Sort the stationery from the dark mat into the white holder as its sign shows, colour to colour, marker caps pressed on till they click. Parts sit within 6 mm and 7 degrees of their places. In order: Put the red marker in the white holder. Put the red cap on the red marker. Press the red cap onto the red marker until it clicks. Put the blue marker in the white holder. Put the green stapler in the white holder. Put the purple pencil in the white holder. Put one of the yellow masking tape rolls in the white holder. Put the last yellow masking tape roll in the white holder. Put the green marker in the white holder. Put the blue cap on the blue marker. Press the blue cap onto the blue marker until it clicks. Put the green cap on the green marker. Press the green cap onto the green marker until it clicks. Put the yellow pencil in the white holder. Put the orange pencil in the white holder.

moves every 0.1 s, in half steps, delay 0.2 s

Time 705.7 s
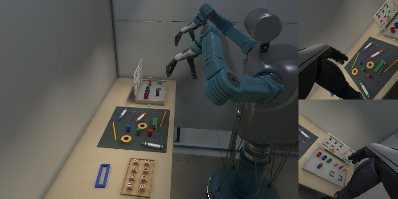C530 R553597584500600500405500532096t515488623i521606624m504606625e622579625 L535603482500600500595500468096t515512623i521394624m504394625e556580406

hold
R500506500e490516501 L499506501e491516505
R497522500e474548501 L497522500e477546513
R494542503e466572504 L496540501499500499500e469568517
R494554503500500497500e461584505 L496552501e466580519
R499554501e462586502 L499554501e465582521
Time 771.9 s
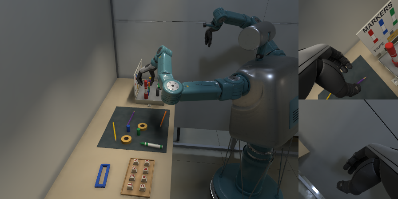C530 R595604613500600500496500600029t515525625i521569625m504569625e662576613 L492644547500600501598500483040t515481624i521426625m504426625e523620473

hold
Lt500501500i500498500m500501500
Lt500507501i499491502m500510495
Lt500519501i497480501m501522480
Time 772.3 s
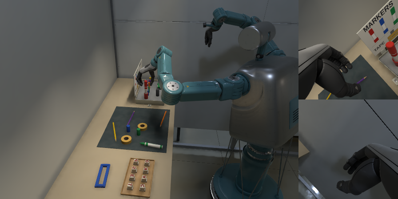C530 R595604613500600500496500600029t515525625i521569625m504569625e662576613 L492644547500600501598500483040t515481624i521426625m504426625e523620473

Lt500526500i495474499m502528461
Lt500524498i496479497m502519457
Lm501507472
hold
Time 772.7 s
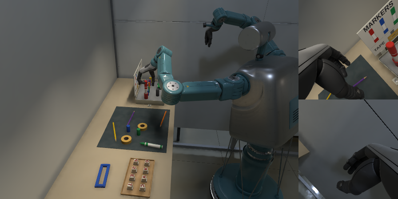C530 R595604613500600500496500600029t515525625i521569625m504569625e662576613 L492644547500600501599500483061t515503625i517401626m505453595e523620473

Lm500500496
Li499499500
L489516494t500491501i499505501
L473540482500502500500t500485501i499511501
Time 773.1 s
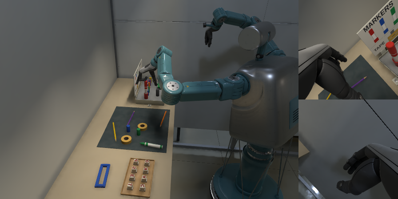C530 R595604613500600500496500600029t515525625i521569625m504569625e662576613 L492644547500600501599500483071t515512623i516395624m506456575e523620473

L458562471t500485499i500513501
L451572466500502500500t500488493i500509499
L449576465t500489486i500509490
L451578466t500490485i500511484
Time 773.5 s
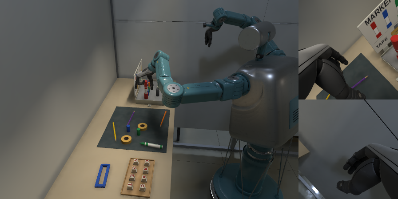C530 R595604613500600500496500600029t515525625i521569625m504569625e662576613 L486654543500600501598500482049t515496624i515409626m506456574e524623467

L451578466500502500500t501491489i501510484
L452580468t501488494i501509490
L459578472t501490498i501510497
L469574477t501488499i501510499
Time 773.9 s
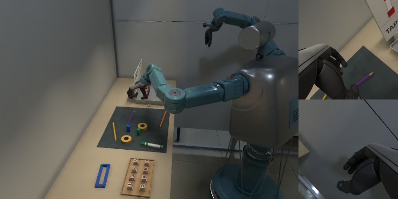C530 R595604613500600500496500600029t515525625i521569625m504569625e662576613 L475670535501600500598499481029t516483608i516422609m506456574e526627462

L481554485t500497500i500501500
L490526492t500500499i500502499m500500498
Lt500505500i501505500m500501500
Lt501500500i501505500m500500501
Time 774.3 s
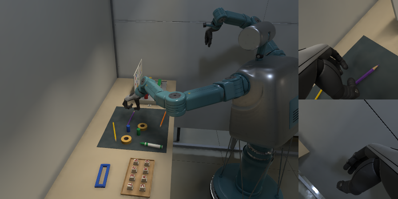C530 R595604613500600500496500600029t515525625i521569625m504569625e662576613 L470684531501600500598500480014t517473607i517430608m506456574e527629461

Lt501497500i501504500m500500501
Li500502500
Lt500496500
L501500501t500499499i500503499
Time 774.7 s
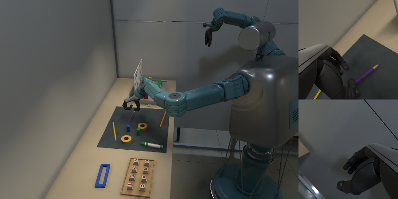C530 R595604613500600500496500600029t515525625i521569625m504569625e662576613 L469684531500600501598500481012t518473606i518435607m506457574e527629461

Lt500495498i501507498m500500497
Lt500501500i500501500m500500501
Lt500497499i500502499m500500499
Lt500501501i499496501m500500502
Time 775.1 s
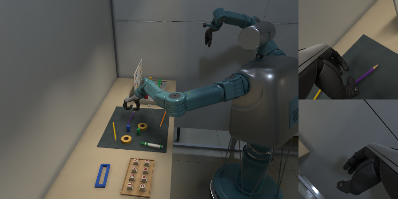C530 R595604613500600500496500600029t515525625i521569625m504569625e662576613 L469684531500600501598500481006t518469605i518440606m506457573e527629461

hold
L500502500m500500501
L500518500497502500500
L499536501
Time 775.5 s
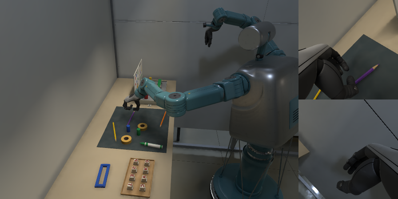C530 R595604613500600500496500600029t515525625i521569625m504569625e662576613 L469684531500600501598500481008t518469606i518436607m506457574e527629461

L499542501e498504507
L500538500
L501530501
L501526499
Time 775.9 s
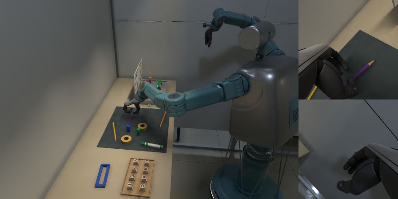C530 R595604613500600500496500600029t515525625i521569625m504569625e662575613 L469691531500600499598500480008t518470606i518436607m506457574e526630462

L500518500
L500512500
L500506500
hold
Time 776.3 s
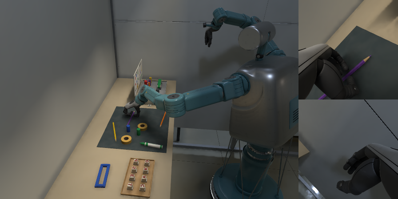C530 R595604613500600500496500600029t515525625i521569625m504569625e662575613 L469696531500600499598500480008t518470606i518436607m506457574e526631463

Li500500501
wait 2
Lt500495501i500504501
Lt500495500
Lt500496500i500505500
Lt500498500i501505500
Li501505500
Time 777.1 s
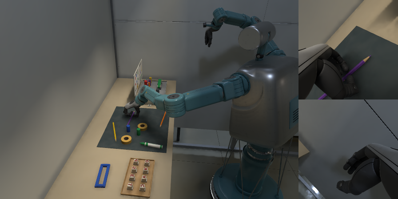C530 R595604613500600500496500600029t515525625i521569625m504569625e662575613 L469695531500600500598500480003t518466606i518439608m506457574e526631463

Lt500499500i501505500
Lt500498500i500505500
Lt500497500i500505500
Lt500499500i500501500
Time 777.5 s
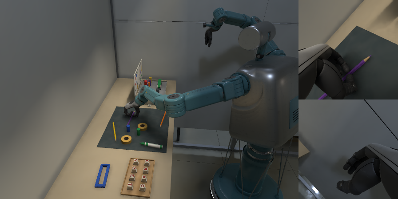C530 R595604613500600500496500600029t515525625i521569625m504569625e662575613 L469695531500600500598500480000t518464607i519444608m506457574e526631463

Lt500500499i500502499m500500499
Lt501498498i501503498m500500497
hold
Li501504498m500500497
Lt500497499m500500497
Lm500500497
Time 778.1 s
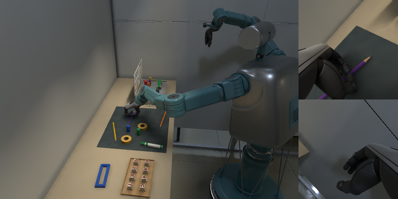C530 R595604613500600500496500600029t515525625i521569625m504569625e662575613 L469695531500600499598500480000t518463606i519446607m506457571e526631463

Lm500500497
Lm500500497
hold
L500496500m500499498
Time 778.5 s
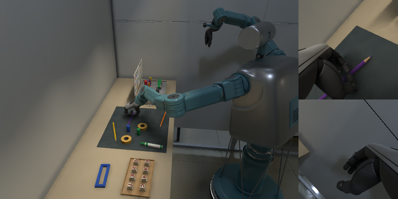C530 R595604613500600500496500600029t515525625i521569625m504569625e662575613 L469695531500600499598500480000t518463606i519446607m506457567e526631463

L501486501
L501476501
L504468502500498500500
L510460508500496500500
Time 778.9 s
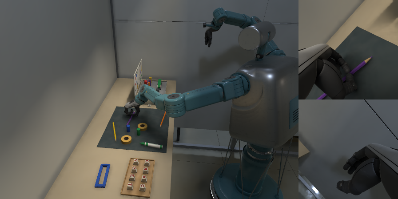C530 R595604613500600500496500600029t515525625i521569625m504569625e662575613 L470693532500600499598499480000t518463606i519446608m506456566e526631462

L518452517500494500500
L530442527500492500500
L540432539500490500500
L547424549500488500500
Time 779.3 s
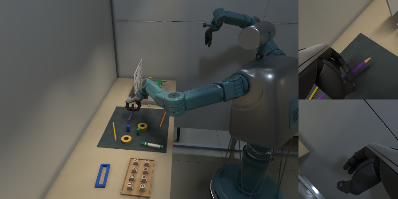C530 R595604613500600500496500600029t515525625i521569625m504569625e662575613 L473683535500600499599500484000t518463606i519446608m506456565e526629463

L551424556501486501500
L548430556511488498500
L543438550523490498500e495484521
L539446546533490497500
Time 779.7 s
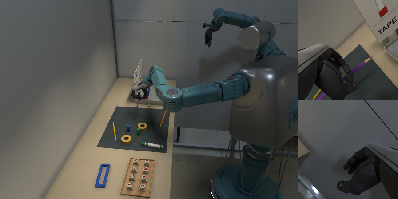C530 R595604613500600500496500600029t515525625i521569625m504569625e662575613 L483667546500600503600500493000t518463606i519446608m506456565e524628471

L536452546536490498500
L533458548538490498500
L530460551540492499500
L530460551538492501500
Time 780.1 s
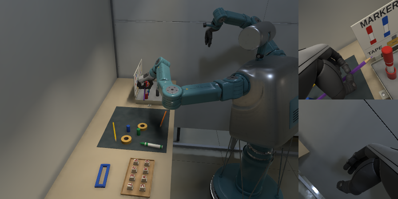C530 R595604613500600500496500600029t515525625i521569625m504569625e662575613 L491657557500596528600500500000t518463606i519446608m506456565e523626472

L530462554538492501500
L528466558538490501500
L524470559537490502500
L521472562538492503500
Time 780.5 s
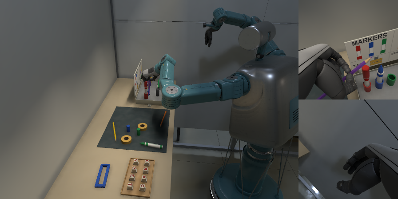C530 R595604613500600500496500600029t515525625i521569625m504569625e662575613 L497648570496585553600500507000t518463606i519446608m506456565e523627475

L521474565538492503500e498512534
L519478566538492503500e499514541
L516482569539490505500e500520545
L510490571538490506500
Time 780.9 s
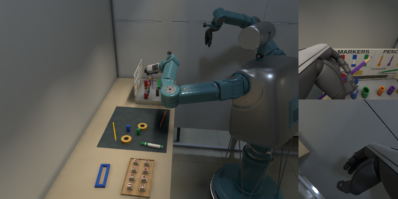C530 R595604613500600500496500600029t515525625i521569625m504569625e662575613 L501642584490567574599500513000t518463606i519446608m506456565e522630482

L508492571538490506500
L505496574538492506500
L500500575539492508500
L495506575539494508500
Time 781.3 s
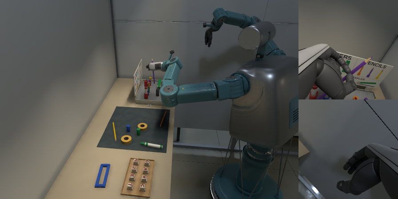C530 R595604613500600500496500600029t515525625i521569625m504569625e662575613 L502639600482544588598500520000t518463606i519446608m506456565e524636494

L490508576538498509500
L488512576538500509500e537562559
L485518576541500509500e549574563
L481526571539500508500e560576567
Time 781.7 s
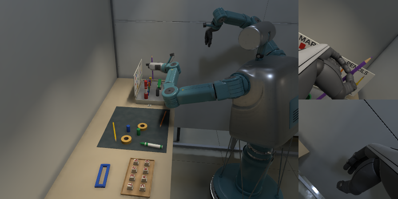C530 R595604613500600500496500600029t515525625i521569625m504569625e662575613 L500639617478517596598500522000t518463606i519446608m506456565e529647507

L480528564535500509500e565564566
L487520539521498505500e544538543
L496510514e519514518
hold
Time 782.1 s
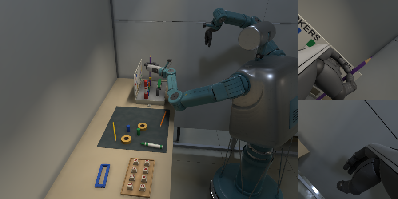C530 R595604613500600500496500600029t515525625i521569625m504569625e662575613 L496644630478493597598500522000t518463606i519446608m506456565e540659519

hold
hold
Le506508500
L500498500e520522504
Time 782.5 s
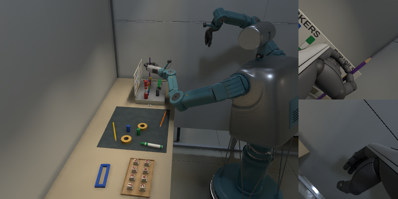C530 R595604613500600500496500600029t515525625i521569625m504569625e662575613 L496644630477492597597500523000t518463606i519446608m506456565e541660520

Le531532507
Le536534510
L499500499501500501500e538532512
Le540530515
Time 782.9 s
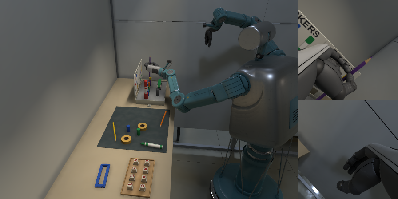C530 R595604613500600500496500600029t515525625i521569625m504569625e662575613 L496643630478493597597500522000t518463606i519446608m506456565e546665521

Le537526515
hold
hold
L500500500
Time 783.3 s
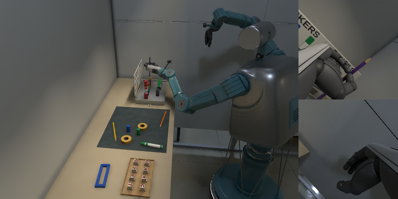C530 R595604613500600500496500600029t515525625i521569625m504569625e662575613 L496644630478492597597500522000t518463606i519446608m506456565e553670524

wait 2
L499506499497500497500
L500514497496500496500
L500518497
L499518499496500498500
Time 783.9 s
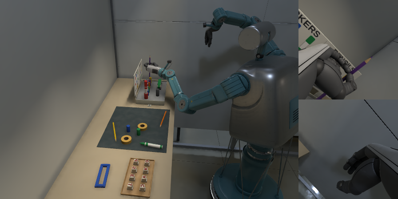C530 R595604613500600500496500600029t515525625i521569625m504569625e662575613 L496644629478493597597499522000t518463606i519446608m506456565e552670524

L500516500
L500514500
hold
L500502500
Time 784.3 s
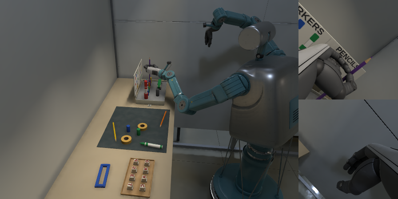C530 R595604613500600500496500600029t515525625i521569625m504569625e662575613 L496648629478496597597499522000t518463606i519446608m506456565e553671523

hold
hold
L500504500503500500500
L500510500
L500518500
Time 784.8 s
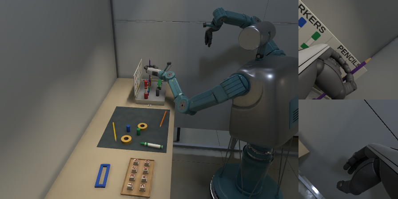C530 R595604613500600500496500600029t515525625i521569625m504569625e662575613 L496649629478495597597499522000t518463606i519446608m506456565e553672523

L500522500
L500534500
L500542500
L500542500
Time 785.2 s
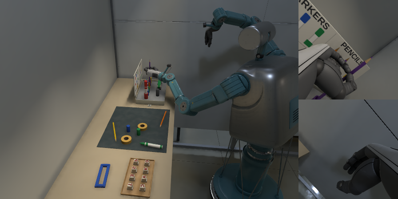C530 R595604613500600500496500600029t515525625i521569625m504569625e662575613 L496654629478494597597499522000t518463606i519446608m506456565e555673523

L500536500
L500522500
hold
hold
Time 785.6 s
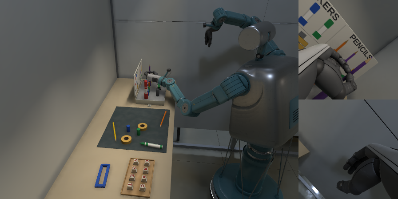C530 R595604613500600500496500600029t515525625i521569625m504569625e662575613 L496661629478494597597499522000t518463606i519446608m506456565e558675523

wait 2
Lt500499499i500502499
L499502499t499500500i500501500
L500500497t500501500i500499500
L500500494t500502500i500498500
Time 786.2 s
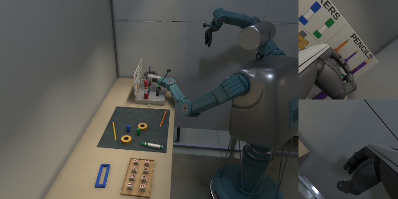C530 R595604613500600500496500600029t515525625i521569625m504569625e662575613 L496661629478494597597499522000t518463606i519446608m506456565e558675523

L502498490t500503500i500497500
L504496483t500505501i499494500m500500502
L509486468t500504500i499494500m500501505
L514474458i499495500m500500506
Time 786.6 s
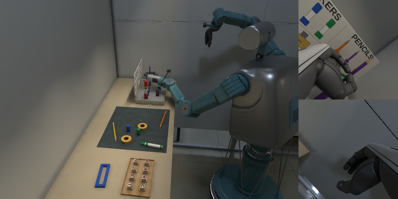C530 R595604613500600500496500600029t515525625i521569625m504569625e662575613 L497661628478494597597499522001t518465606i519443608m506456565e558676521

L521446457m500500505e496514466
L526418460m500500504e489504475
L522402467m500500502e477488486
L510396475m500500502e465474497
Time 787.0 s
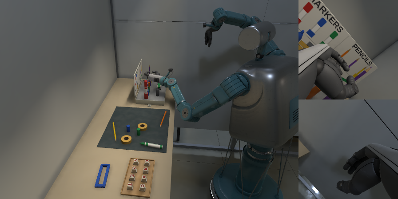C530 R595604613500600500496500600029t515525625i521569625m504569625e662575613 L500653619478494597597498522007t518469606i518437608m506456572e556679514

L494394481e459462508
L479396486e457454515
L462400491e455446516
L446408494e455440516
